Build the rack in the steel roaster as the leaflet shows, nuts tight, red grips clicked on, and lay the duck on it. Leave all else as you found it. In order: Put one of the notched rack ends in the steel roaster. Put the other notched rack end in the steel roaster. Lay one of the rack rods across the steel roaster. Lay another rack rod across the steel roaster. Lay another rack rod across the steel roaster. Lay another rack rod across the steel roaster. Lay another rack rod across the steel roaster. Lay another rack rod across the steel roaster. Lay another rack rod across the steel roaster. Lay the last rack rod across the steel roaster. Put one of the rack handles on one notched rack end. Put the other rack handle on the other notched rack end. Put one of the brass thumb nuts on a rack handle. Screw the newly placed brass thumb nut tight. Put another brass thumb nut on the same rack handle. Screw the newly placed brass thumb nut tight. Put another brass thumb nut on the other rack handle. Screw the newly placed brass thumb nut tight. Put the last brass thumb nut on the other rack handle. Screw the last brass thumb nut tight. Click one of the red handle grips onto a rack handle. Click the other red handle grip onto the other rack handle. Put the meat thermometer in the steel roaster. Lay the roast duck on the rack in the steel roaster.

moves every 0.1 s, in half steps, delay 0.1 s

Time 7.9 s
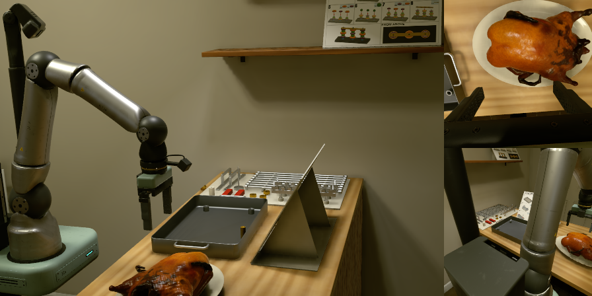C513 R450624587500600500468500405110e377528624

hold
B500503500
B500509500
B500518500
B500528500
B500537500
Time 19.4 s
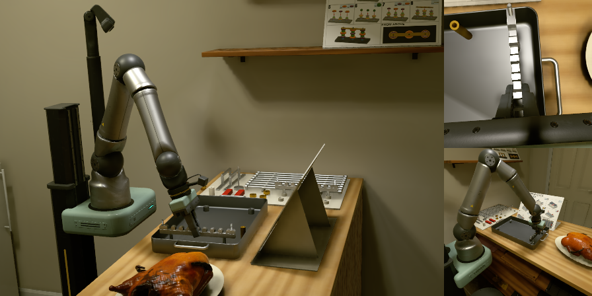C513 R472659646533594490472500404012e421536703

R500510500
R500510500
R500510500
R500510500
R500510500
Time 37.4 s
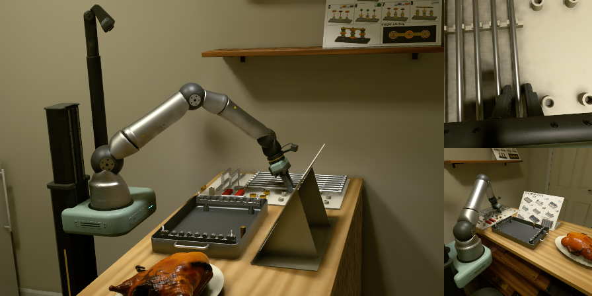C513 R560669775540590486468500405020e467567752

hold
hold
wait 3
R500474500
R500444500e486478484
R498416500
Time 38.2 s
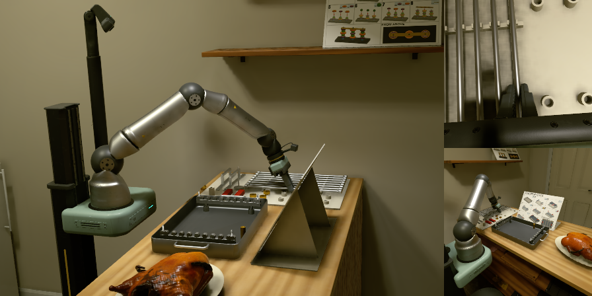C513 R560667775540590486468499405009e466566751

R496404497
R490394500
R482398499500504500500
R479418495500516500500
R475440494500526500500
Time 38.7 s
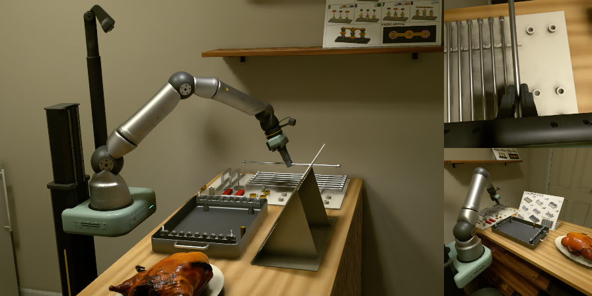C513 R558640775540590486467500406009e458555747

R473456494500534500500
R469462493500536500500
R465470492500536500500
R461476492500538500500
R460480485500538500500
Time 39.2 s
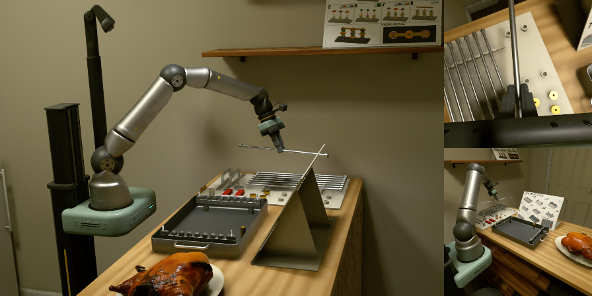C513 R550628773534590474440500420009e451549751

R459482477500536502500
R457484465500536502500
R457484455500536500500e478480486
R455484440500536500500e475476478
R453484426500536500500
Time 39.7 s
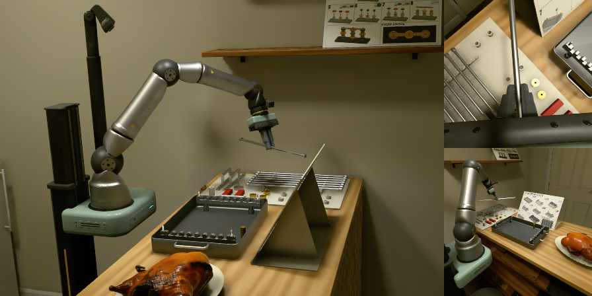C513 R538623765523590464415500447009e445545751

R453486414500536500500
R454488406500534502500
R459488400500530502500
R461488399500528500500
R464490397500526500500
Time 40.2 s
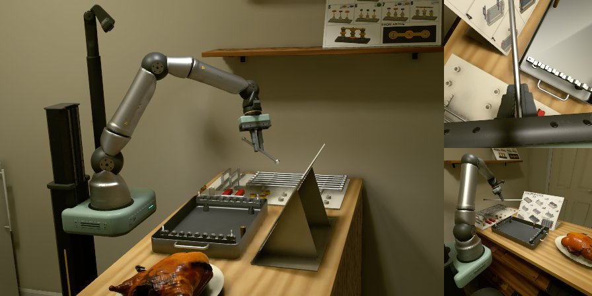C513 R525619741509591459403500477009e436538744

R466492397500524500500
R465492399500524500500
R463492399498526500500
R465496399498526502500
R465504399500528502500
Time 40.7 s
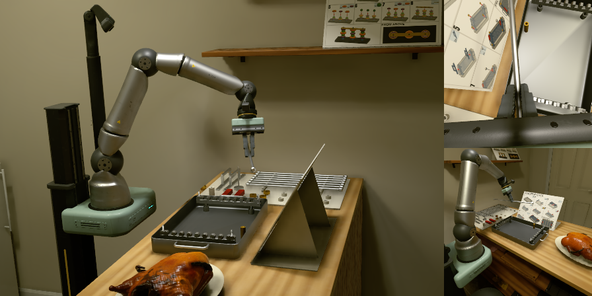C513 R515617712499591457400500502009e430534736

R465520403500532500500
R468536408500532500500
R474556423500520500500
R481576438500508500500
R488588460
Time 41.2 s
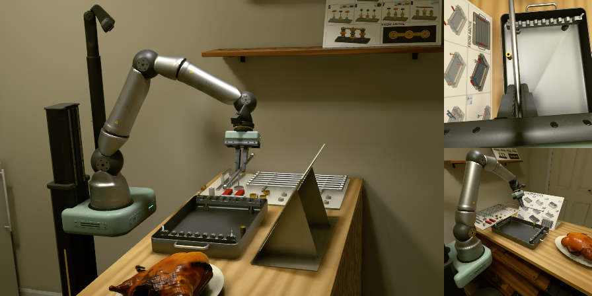C513 R506625686488591460404499528009e432535730

R493588479
R497570491e528518488
R498550498e520514491
R500526500e511508496
R500508502
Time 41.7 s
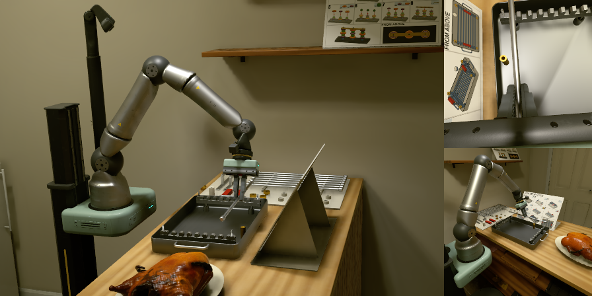C513 R504646680487591459404499529009e441541726

hold
hold
R500520502
R500544502
R500548500
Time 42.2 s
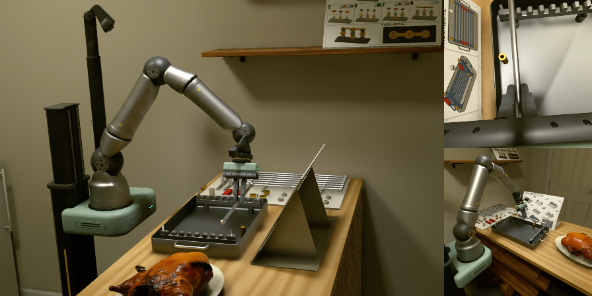C513 R504647680488591459404500529009e442541726

R498540500
R498536502
R500532500
R500518500
hold
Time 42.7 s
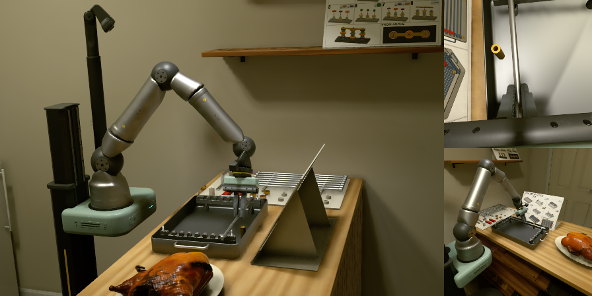C513 R504660681487591459404500529009e448546726

hold
R500500500
R500500500500500500510
R500500500500500500505
hold
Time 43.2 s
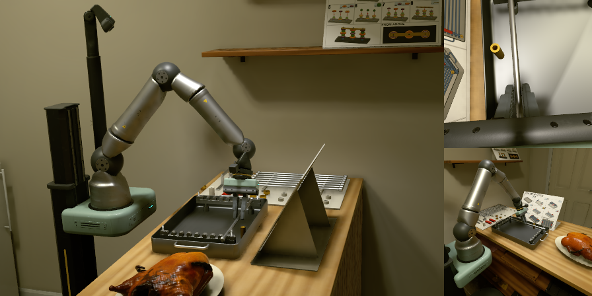C513 R504661681487590459404500529017e448546726

hold
R500496500
R500474500
R502448502
R511430520500492500500
R522430540500484500506
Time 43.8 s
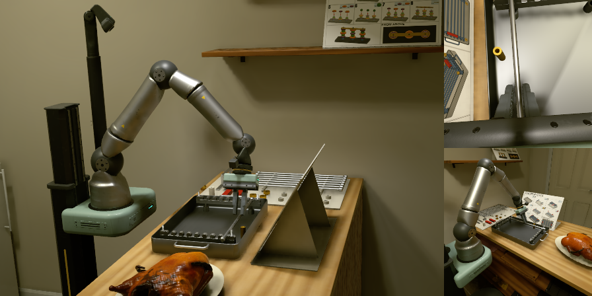C513 R504657681487590459404500529014e445544726

R536456566500472500500
R547488584500462500500
R554502594500458500500
R554506596500458500500
R554508594500458500500e513508520
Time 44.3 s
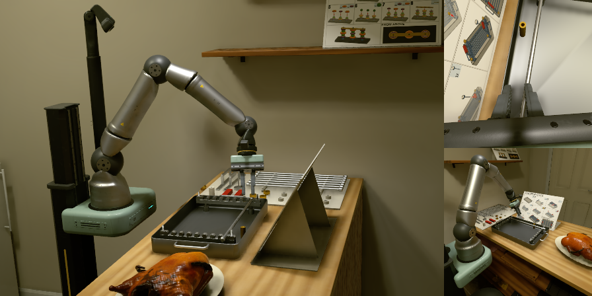C513 R515645700500591458400500500020e441540733

R552508593500458500500e516510517
R552506595500460500500
R554506596500460498500
R553508598500458500500
R552506595500458500500
